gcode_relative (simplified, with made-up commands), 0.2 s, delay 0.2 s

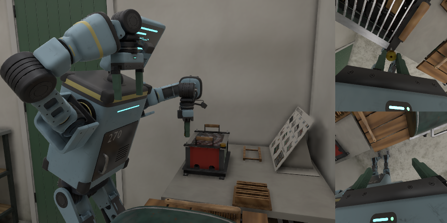R 325 -267 442, 0 0 -100, 0 -100 0, 110. L 337 205 198, -1 1 -100, 44 -90 -1, 27. Base. Camera 772 -968 532, -41 90 -18, 91 41 -2

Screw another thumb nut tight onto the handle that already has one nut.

T2 G91 G1 X-0.1 Y0.2 Z-10.3 A0.0 B0.0 C0.0 S0.7
